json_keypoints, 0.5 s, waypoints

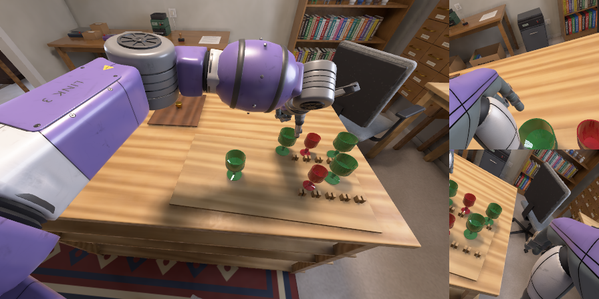R 345 -340 290, 0 0 -100, 100 0 0, 96, tips 15 -12 123, 21 106 124, 4 106 125, -13 107 122. L 618 -32 131, 13 -22 -97, -86 -51 0, 44, tips 15 -6 125, 15 -87 126, 6 -44 74, -10 -40 66. Base. Head 20 48. Camera 170 27 461, 63 23 -74, 34 -94 0
{"right": {"points": [344.9, -340.4, 410.4, 286.9, -340.3, 290.4, 402.9, -340.3, 290.4], "thumb": [15.0, -12.0, 123.1], "index": [21.1, 105.6, 124.2], "middle": [4.0, 106.3, 125.3], "ring": [-12.5, 106.7, 121.6]}, "left": {"points": [601.5, -5.1, 246.6, 590.1, -48.3, 130.7, 644.9, -15.8, 130.8], "thumb": [15.2, -6.5, 124.6], "index": [14.6, -86.8, 125.6], "middle": [6.4, -43.7, 74.1], "ring": [-9.9, -40.1, 65.6]}, "base": [0.0, 0.0, 0.000], "head": [0.347, 0.837]}

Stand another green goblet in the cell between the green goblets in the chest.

{"right": {"points": [344.9, -340.3, 410.4, 286.9, -340.2, 290.5, 402.9, -340.2, 290.4]}, "left": {"points": [601.3, -5.4, 214.8, 590.1, -47.0, 98.4, 644.5, -14.6, 98.8], "thumb": [15.4, -6.5, 124.6], "index": [14.6, -87.0, 125.6], "middle": [6.3, -43.7, 74.2], "ring": [-9.7, -40.9, 64.6]}, "base": [-0.1, 0.1, 0.000], "head": [0.342, 0.837]}
